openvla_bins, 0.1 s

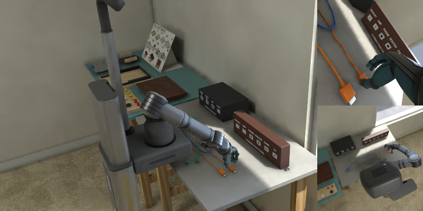R 323 259 1691, 12 88 46, 72 -40 57, 34, tips 13 16 105, 20 62 105, 5 62 105. Base. Camera 1080, -12 -88 -46

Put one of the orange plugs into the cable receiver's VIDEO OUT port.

128 130 129 128 128 128 105 128 128 128 128 128 128 128 128 128 128 128 128
